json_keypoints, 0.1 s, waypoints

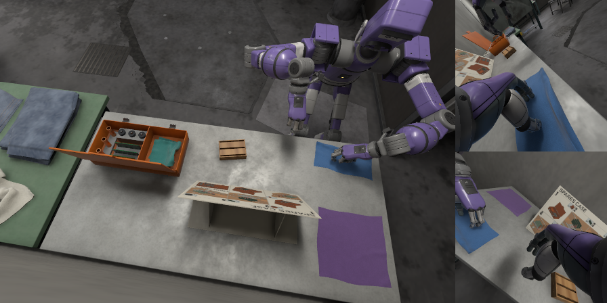R 504 -268 153, 0 0 -100, 99 17 0, 36, tips 15 21 124, 24 73 125, 6 72 125, -10 41 66. L 546 -19 19, -1 0 -100, -2 100 0, 50, tips 15 -14 124, 23 -79 125, 6 -79 126, -10 -40 66. Base. Camera 1091 -425 955, -45 -9 -89, -20 98 1
{"right": {"points": [504.0, -268.0, 272.9, 476.5, -272.5, 152.8, 531.8, -262.9, 152.9], "thumb": [15.3, 21.3, 124.5], "index": [23.7, 72.6, 125.3], "middle": [6.2, 72.3, 125.1], "ring": [-9.8, 40.5, 65.7]}, "left": {"points": [547.0, -19.1, 139.1, 545.5, 16.0, 19.2, 546.9, -53.8, 19.1], "thumb": [14.8, -14.4, 124.2], "index": [23.3, -79.2, 125.5], "middle": [6.4, -79.2, 125.7], "ring": [-9.9, -40.0, 66.0]}, "base": [0.0, 0.0, 0.000]}

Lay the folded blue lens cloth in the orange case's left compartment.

{"right": {"points": [504.0, -267.8, 272.7, 476.2, -272.3, 152.7, 532.1, -262.8, 152.8], "thumb": [15.2, 20.6, 124.5], "index": [23.6, 73.1, 125.4], "middle": [6.1, 72.8, 125.3], "ring": [-9.8, 40.5, 65.6]}, "left": {"points": [547.0, -19.1, 136.5, 545.4, 16.0, 16.5, 546.9, -53.8, 16.4], "thumb": [14.8, -14.7, 124.2], "index": [23.3, -78.8, 125.4], "middle": [6.4, -78.7, 125.7], "ring": [-9.9, -39.9, 66.1]}, "base": [0.3, -0.3, -0.001]}
